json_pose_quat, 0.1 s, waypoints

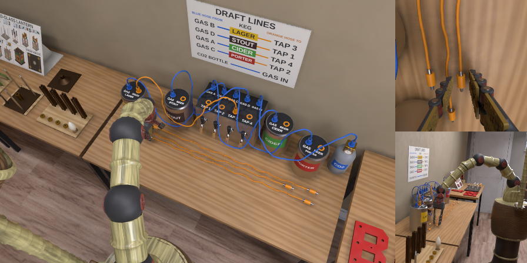R 660 366 818, 1 16 -99, -100 3 -1, 32. Base. Camera -8 -294 2242, 46 26 -85, 41 -91 -6
{"arm": {"position": [0.660, 0.366, 0.818], "rotation": [0.061, -0.694, 0.715, 0.053], "gripper": 0.032}, "base": [0.000, 0.000, 0.000]}

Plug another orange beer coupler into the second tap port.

{"arm": {"position": [0.659, 0.359, 0.805], "rotation": [0.058, -0.694, 0.716, 0.053]}}
